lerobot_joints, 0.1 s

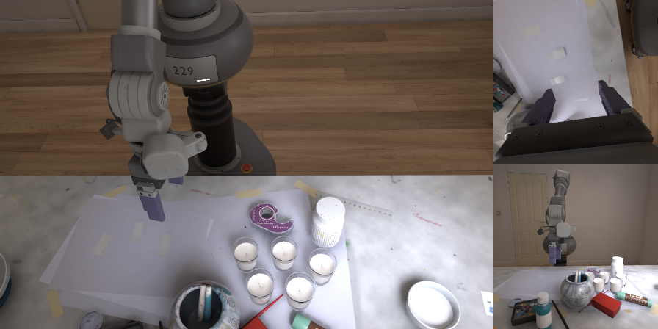R joints -10 51 -11 89 12 35 -85, 606 22 84, 11 -2 -99, -97 20 -11, 82. Torso joints 98. Camera 993 216 637, -64 -6 -77, -4 100 -5
{"j1.pos": -10.1, "j2.pos": 51.0, "j3.pos": -11.0, "j4.pos": 88.8, "j5.pos": 12.4, "j6.pos": 35.3, "j7.pos": -84.9, "grip.pos": 88, "t1.pos": 98.2}

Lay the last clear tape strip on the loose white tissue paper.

{"j1.pos": -15.7, "j2.pos": 40.2, "j3.pos": -13.8, "j4.pos": 107.3, "j5.pos": 11.5, "j6.pos": 17.0, "j7.pos": -82.7, "grip.pos": 92, "t1.pos": 98.1}
